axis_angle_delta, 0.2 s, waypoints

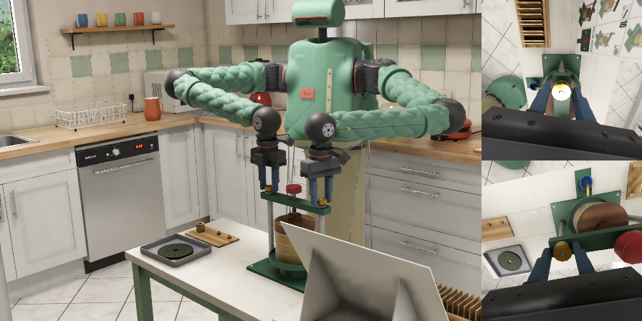R 844 31 263, 0 0 -100, 37 93 0, 39. L 932 222 265, 0 0 -100, 79 -61 0, 39. Base. Camera 2415 626 762, -89 -39 -24, -39 92 -5

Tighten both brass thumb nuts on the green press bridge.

right position: 0.0 0.1 0.0; rotation: 0.00 0.00 1.00 26.8; gripper: 1.9
left position: 0.0 0.0 0.0; rotation: 0.00 -0.01 1.00 26.4; gripper: 1.9
base: 0.0 0.0 0.0
